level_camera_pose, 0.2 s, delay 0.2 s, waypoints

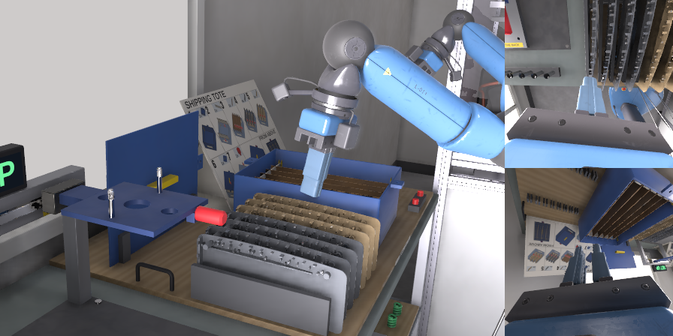R 372 241 1472, -65 75 -12, 18 0 -98, 16. L 104 298 868, -18 98 -3, 60 13 79, 0. Base. Camera 549, 1 30 95, 100 -3 0
R593560618435575488518500402016 L526575467482598497560513579000 B500500500

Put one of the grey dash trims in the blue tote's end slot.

R593560618435576488517500402016 L527584466482598497560513579020
